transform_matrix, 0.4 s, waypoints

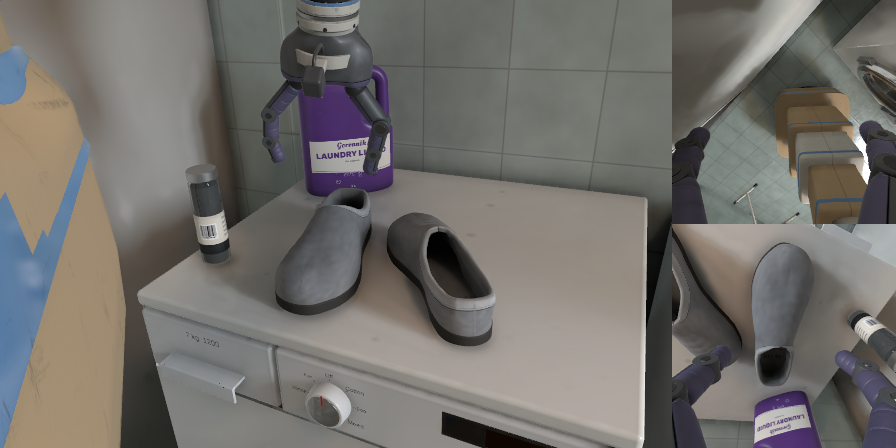R 428 -401 168, 25 2 -97, 47 87 14, 90, tips 0 -54 146, 0 53 146. L 441 172 216, 0 0 -100, 0 -100 0, 126, tips 0 75 146, 0 -74 147. Camera -128 -239 362, 86 -26 -43, -32 -95 -6
right matrix: -0.844 0.473 0.251 0.428 0.493 0.870 0.017 -0.401 -0.211 0.138 -0.968 0.168; gripper: 0.090; thumb: 0.000 -0.054 0.146; index: 0.000 0.053 0.146
left matrix: 1.000 0.000 -0.003 0.441 0.000 -1.000 0.002 0.172 -0.003 -0.002 -1.000 0.216; gripper: 0.126; thumb: 0.000 0.075 0.146; index: 0.000 -0.074 0.147

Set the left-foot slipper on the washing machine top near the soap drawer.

right matrix: -0.845 0.473 0.249 0.428 0.493 0.870 0.021 -0.401 -0.207 0.140 -0.968 0.182; index: 0.000 0.053 0.147
left matrix: 1.000 -0.001 -0.002 0.441 -0.001 -1.000 0.002 0.173 -0.002 -0.002 -1.000 0.216
